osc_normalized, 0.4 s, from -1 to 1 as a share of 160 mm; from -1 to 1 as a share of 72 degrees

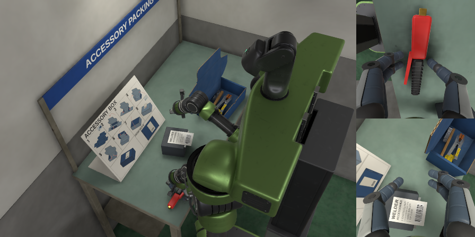R 489 -329 984, 23 -52 -82, -84 -53 10, 51, tips 0 -35 146, 12 34 147, -12 34 147. L 343 -4 837, 0 0 -100, 100 -5 0, 48, tips 0 33 146, 12 -32 146, -12 -33 147. Base. Camera -90 641 2259, 35 -55 -76, -87 -48 -5

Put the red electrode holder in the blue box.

[0.000, 0.000, 0.000, 0.000, 0.000, 0.000, 0.18, 0.000, 0.000, 0.000, 0.000, 0.000, 0.000, 0.000, 0.000, 0.000, 0.000, 0.000, 0.000, 0.000, 0.000, 0.000, 0.45, 0.000, -0.033, 0.001, 0.000, 0.033, 0.000, 0.000, 0.027, 0.000, 0.000, 0.000, 0.000]
